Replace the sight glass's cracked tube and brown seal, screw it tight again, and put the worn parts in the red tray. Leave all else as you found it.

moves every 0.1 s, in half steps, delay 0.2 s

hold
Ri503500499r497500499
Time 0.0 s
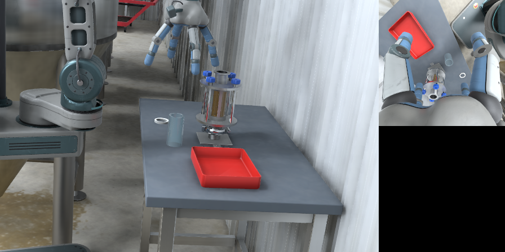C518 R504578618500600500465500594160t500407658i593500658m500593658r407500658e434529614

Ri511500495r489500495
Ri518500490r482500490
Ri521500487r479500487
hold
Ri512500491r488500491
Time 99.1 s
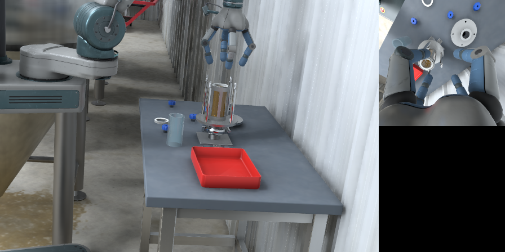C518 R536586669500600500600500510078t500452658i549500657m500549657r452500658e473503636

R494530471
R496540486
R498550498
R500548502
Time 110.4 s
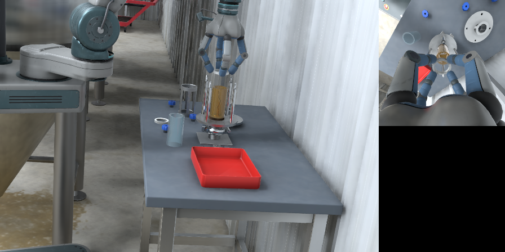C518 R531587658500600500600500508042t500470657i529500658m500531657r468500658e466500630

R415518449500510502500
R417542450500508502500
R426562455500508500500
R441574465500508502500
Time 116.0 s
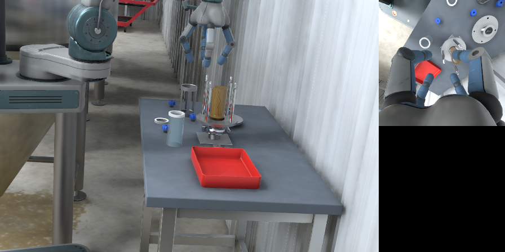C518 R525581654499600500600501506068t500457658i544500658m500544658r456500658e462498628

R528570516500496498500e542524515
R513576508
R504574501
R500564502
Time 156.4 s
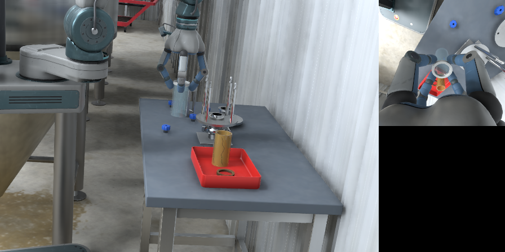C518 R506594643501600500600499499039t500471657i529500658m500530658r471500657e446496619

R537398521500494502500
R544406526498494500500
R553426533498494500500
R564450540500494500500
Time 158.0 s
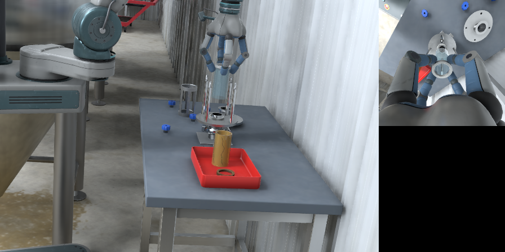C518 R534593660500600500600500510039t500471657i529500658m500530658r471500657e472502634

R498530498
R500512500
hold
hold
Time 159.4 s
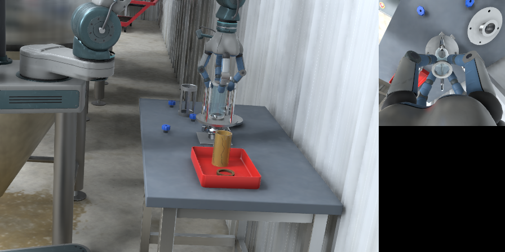C518 R533603660500600500600500510039t500471657i529500658m500530658r471500657e475504635

R500504500
hold
hold
Rt500504499i494500498m500493498r506500498
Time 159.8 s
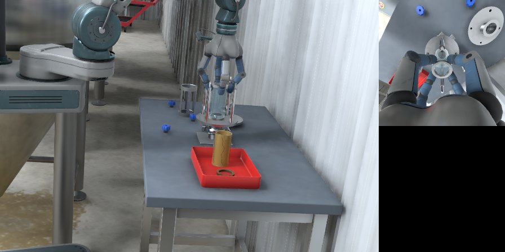C518 R534604660500600500600500510040t500471657i530500658m500530658r471500657e475504635

Rt500501500i501500500m500501500r499500500
Rt500498500i502500500m500502500r498500500
Rt500496500i504500500m500504500r496500500
Rt500489500i510500500m500510500r490500500
Rt500482500i517500500m500517500r483500500
Rt500486500
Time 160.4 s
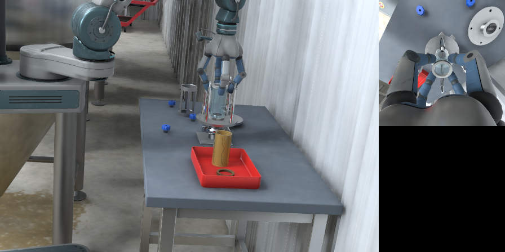C518 R534604660500600500600500510050t500466658i535500658m500535658r466500657e475504635

hold
Rm500503500
hold
R500492500
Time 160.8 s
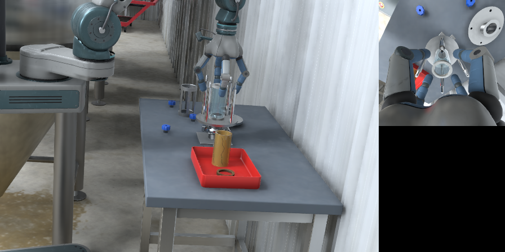C518 R534604660500600500600500510078t500452658i549500658m500549658r452500657e475504635

R500476500
R500458500
R500440500
R499436504
R494442515
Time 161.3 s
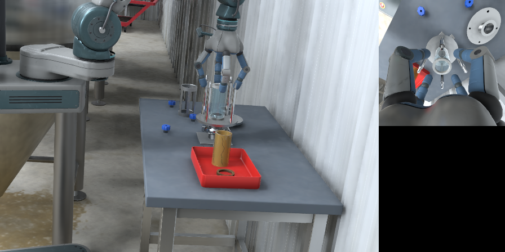C518 R533598660500600500600500510078t500452658i549500658m500549658r451500657e472502634

R486458534
R479474557
R472492578
R468508593
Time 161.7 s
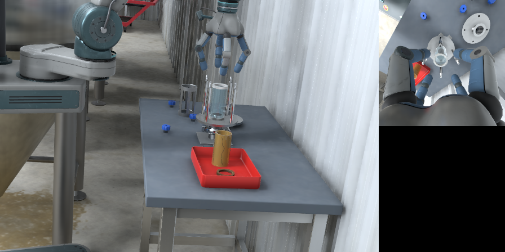C518 R532587664500600500600500509078t500452658i549500658m500549658r451500657e469500636

R465520599
R463528602
R464536597
R464540595
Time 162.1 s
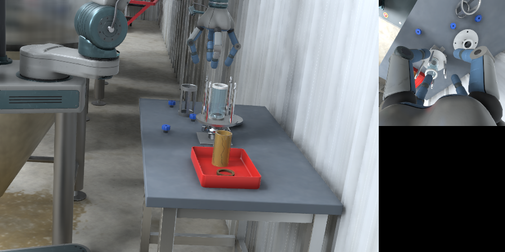C518 R525589684500600500600500509078t500452658i549500658m500549658r451500657e469501646

R466544593e513518555
R466550591
R471554583
R475552572
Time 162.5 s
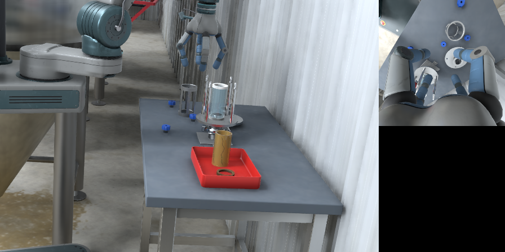C518 R517598704500600499600500509078t500452658i549500658m500549658r451500657e472504658

R481548553
R488542532
R494530517
hold
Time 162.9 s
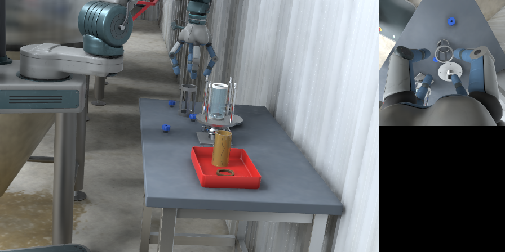C518 R513608717500600499600500509078t500452658i549500658m500549658r451500657e474508669

hold
R500500498
hold
hold
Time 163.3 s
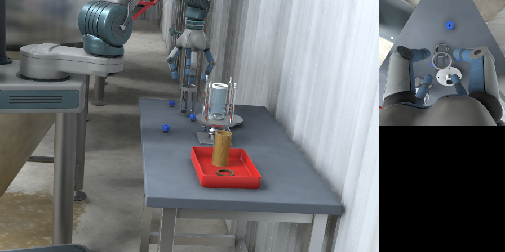C518 R512611719500600500600500509078t500452658i549500658m500549658r451500657e474509670

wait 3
R500510500
R500522502
R500532502
R500534500
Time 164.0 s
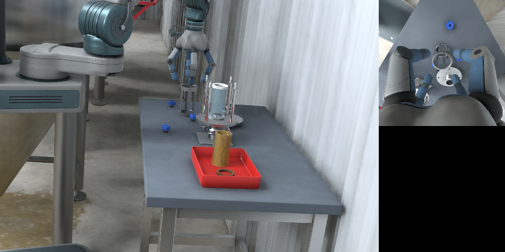C518 R512613719500600500600500510078t500452658i549500658m500549658r451500657e475510671

R500530498
R500522500
R500512500
R500504500
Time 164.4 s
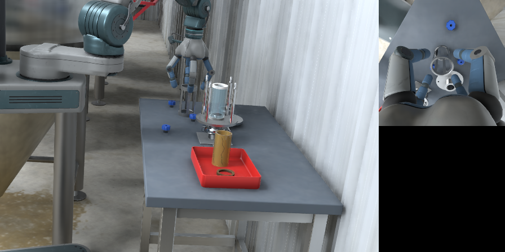C518 R512619719500600500600500510078t500452658i549500658m500549658r451500657e476512673

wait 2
Rt500505500i494500500m500494500r505500500
hold
Rt500505500i494500500m500494500r505500500
Rt500505500i494500500m500493500r505500500
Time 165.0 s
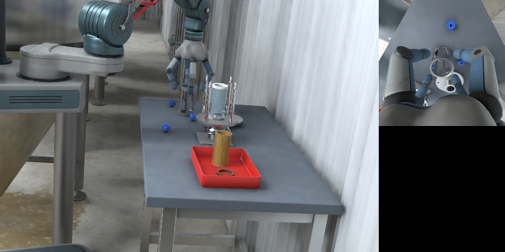C518 R512620719500600500600500510073t500454658i546500658m500546658r453500657e476512673

Rt500505500i494500500m500494500r505500500
Rt500505500i494500500m500494500r505500500
Rt500505500i494500500m500494500r505500500
Rt500505500i494500500m500493500r505500500
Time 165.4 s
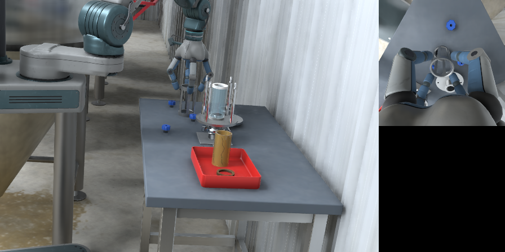C518 R512620719500600500600500510059t500461658i539500658m500539658r459500657e476512673

Rt500502500i499500500m500499499r505500500
Rt500503499i496500498m500494498r503500499
Rt500507497i488500496m500487495r510500497
Rt500512496i481500493m500480493r516500494
R500492500t500513495i479500492m500478492r519500493
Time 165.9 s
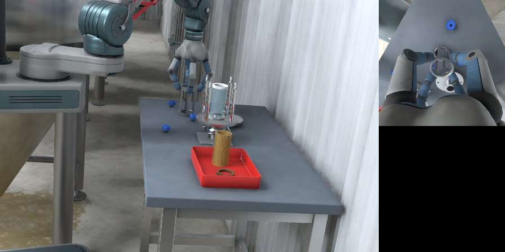C518 R512620719500600500600500510053t500464657i536500658m500536658r464500657e476512673

R500480500
R502460498t500512496
R501442496
R504422487
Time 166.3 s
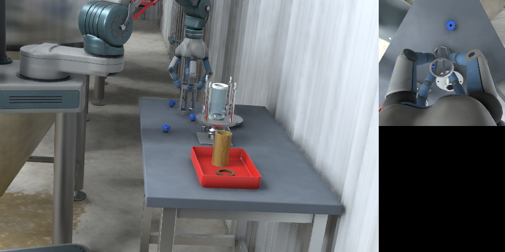C518 R512616719500600500600500510051t500465657i535500657m500535658r464500657e475510671

R509406477
R515398462
R518400449
R522406439
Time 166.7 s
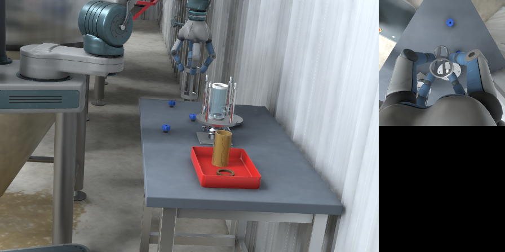C518 R514598714500600500600500510051t500465657i535500657m500535658r464500657e471504663

R527414428
R530420421
R531426415
R533436411e493496448
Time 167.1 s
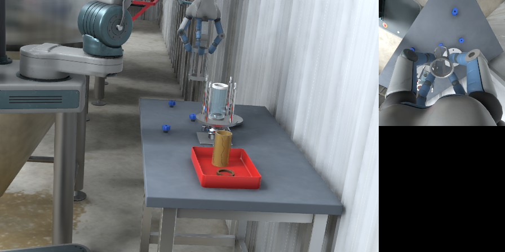C518 R519580700500600500600500510051t500465657i535500657m500535658r464500657e467500652

R534444407e497498450
R536452403
R537460400
R536476405
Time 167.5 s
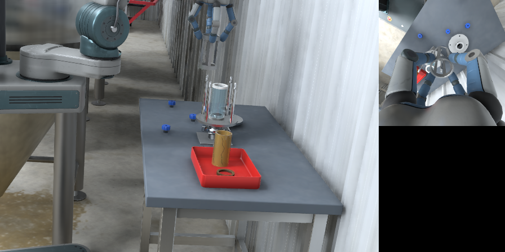C518 R526568680500600500600500510051t500465657i535500657m500535658r464500657e466499641

R531496413
R523516432
R515536458
R507544479
